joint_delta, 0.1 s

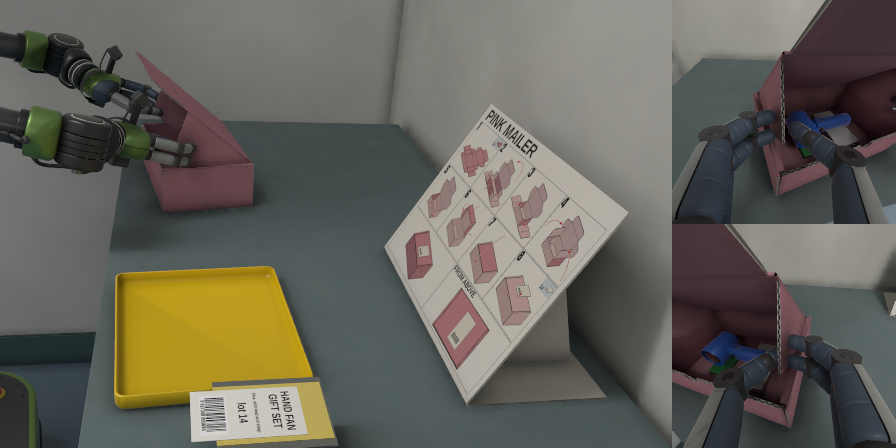R joints 7 -12 88 81 -66 3, 533 -116 115, 89 33 -32, 34 -94 0, 0, tips 0 -5 144, 12 11 145, -12 10 143. L joints 9 -14 90 79 -69 3, 521 117 119, 88 -35 -32, -37 -93 0, 14, tips 0 14 144, 12 -18 146, -12 -16 145. Torso joints 738. Base. Camera 313 -1374 584, 35 84 -43, 93 -35 9

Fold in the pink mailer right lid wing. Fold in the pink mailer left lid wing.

R498505496494496506500t500515491i500479492m500496498 L541460565465467548545t500525501i500476500m500476502 B500500500
